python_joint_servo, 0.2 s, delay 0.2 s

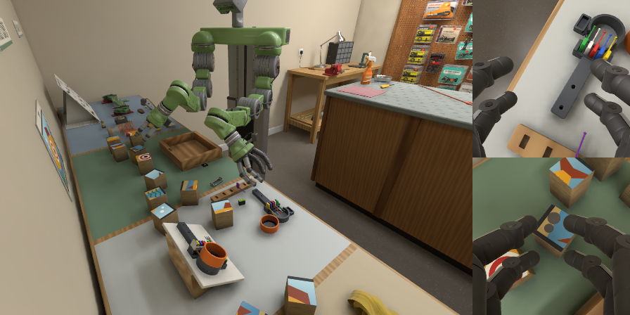R joints -25 39 31 49 78 140 -76, 674 -127 1023, 31 -63 -71, -89 -45 0, 22, tips 18 -19 147, 18 19 147, -18 20 146, -18 -20 146. L joints 4 26 52 28 93 122 -56, 635 408 961, 0 71 -70, 100 -1 0, 67, tips 18 42 146, 18 -41 147, -18 -41 147, -18 41 147. Torso joints 656. Base. Camera 1283 654 1430, -76 -41 -50, -47 88 0
right.servo_j([-0.428, 0.681, 0.536, 0.863, 1.359, 2.437, -1.334])
right.gripper.move(0.022)
right.move_thumb(0.018, -0.019, 0.147)
right.move_index(0.018, 0.019, 0.147)
right.move_middle(-0.018, 0.020, 0.146)
right.move_ring(-0.018, -0.020, 0.146)
left.servo_j([0.064, 0.461, 0.900, 0.490, 1.615, 2.127, -0.979])
left.gripper.move(0.067)
left.move_thumb(0.018, 0.042, 0.146)
left.move_index(0.018, -0.041, 0.147)
left.move_middle(-0.018, -0.041, 0.147)
left.move_ring(-0.018, 0.041, 0.147)
torso.move(0.656)
base.move(0.000, 0.000, 0.000)

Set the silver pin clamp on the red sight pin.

right.servo_j([-0.437, 0.699, 0.521, 0.848, 1.359, 2.433, -1.320])
left.servo_j([0.074, 0.472, 0.883, 0.488, 1.629, 2.113, -0.972])
left.gripper.move(0.068)
left.move_index(0.018, -0.042, 0.147)
left.move_middle(-0.018, -0.042, 0.147)
left.move_ring(-0.018, 0.042, 0.147)
base.move(-0.026, -0.053, -0.160)
